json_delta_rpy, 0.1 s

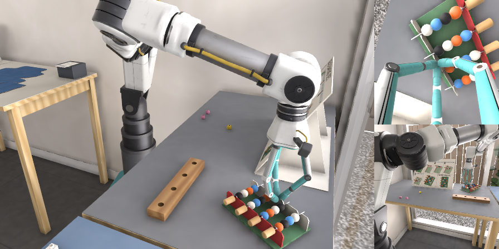R 540 -565 840, 1 0 -100, -96 29 -1, 0, tips 0 -4 199, 7 5 200, -4 3 200. Base. Camera 421 -1143 1283, -15 89 -43, 99 16 0

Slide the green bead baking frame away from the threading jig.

{"arm": {"grip": 0.02, "thumb": {"thumb_x": 0.0, "thumb_y": -1.0, "thumb_z": 0.5}, "index": {"index_x": 1.5, "index_y": 1.0, "index_z": 1.0}, "middle": {"middle_x": -1.5, "middle_y": 1.0, "middle_z": 1.0}}}
